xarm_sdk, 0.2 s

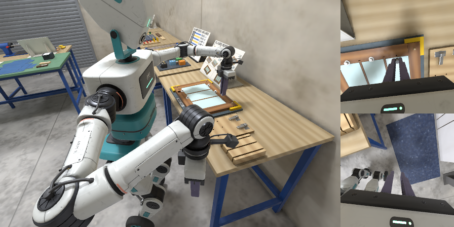R 370 -366 135, 0 0 -100, 0 -100 0, 24. L 513 360 68, -1 0 -100, 43 -90 0, 13. Base. Camera 379 -660 629, -18 79 -58, 98 17 -7
right.set_servo_cartesian([370.4, -365.6, 135.4, 179.8, -0.3, -0.2])
right.set_gripper_position(161)
left.set_servo_cartesian([513.1, 359.9, 67.6, 179.9, 0.4, 25.8])
left.set_gripper_position(83)
base.move(0.0, 0.0, 0.0)

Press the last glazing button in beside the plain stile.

right.set_servo_cartesian([370.1, -365.7, 135.3, 179.8, -0.3, -0.2])
left.set_servo_cartesian([513.7, 361.7, 56.6, 180.0, 0.2, 25.8])
left.set_gripper_position(0)
base.move(-0.1, 0.0, 0.0)
